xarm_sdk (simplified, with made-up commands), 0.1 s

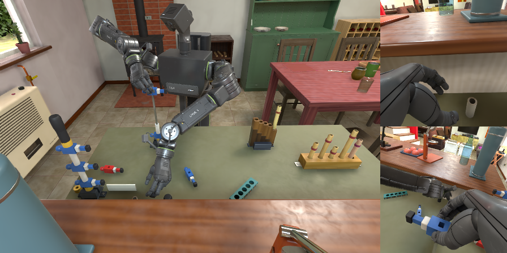R 454 2 304, -15 47 -87, 96 28 -1, 16, tips 13 25 105, 20 53 105, 6 53 105, -8 36 47, -18 35 43. L 749 113 85, 36 -46 -81, -78 -63 0, 37, tips 13 -15 104, 20 -65 105, 5 -65 105, -8 -34 56, -18 -33 50. Base. Camera 1107 402 643, -77 -28 -58, -33 94 -3
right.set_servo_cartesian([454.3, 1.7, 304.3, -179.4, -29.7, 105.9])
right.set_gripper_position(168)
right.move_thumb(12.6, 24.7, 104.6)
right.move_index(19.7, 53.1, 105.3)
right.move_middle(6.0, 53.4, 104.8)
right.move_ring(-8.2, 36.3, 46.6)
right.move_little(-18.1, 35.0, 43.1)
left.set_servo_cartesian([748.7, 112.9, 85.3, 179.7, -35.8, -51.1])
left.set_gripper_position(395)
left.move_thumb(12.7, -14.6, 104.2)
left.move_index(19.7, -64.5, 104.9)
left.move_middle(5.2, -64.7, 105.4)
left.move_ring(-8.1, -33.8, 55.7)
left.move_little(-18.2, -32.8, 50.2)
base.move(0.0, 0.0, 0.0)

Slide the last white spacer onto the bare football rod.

right.set_servo_cartesian([454.3, 1.6, 299.9, -179.3, -29.7, 105.9])
right.set_gripper_position(10)
right.move_thumb(14.5, 41.7, 99.1)
right.move_index(18.6, 43.9, 102.4)
right.move_middle(5.2, 45.6, 102.0)
right.move_ring(-8.3, 35.6, 47.1)
right.move_little(-17.8, 35.0, 43.2)
left.set_servo_cartesian([751.3, 109.9, 82.8, 179.7, -35.8, -51.1])
left.set_gripper_position(397)
left.move_thumb(12.8, -15.2, 104.2)
left.move_middle(5.2, -65.3, 104.9)
left.move_ring(-8.2, -33.8, 55.9)
left.move_little(-18.1, -32.6, 49.5)
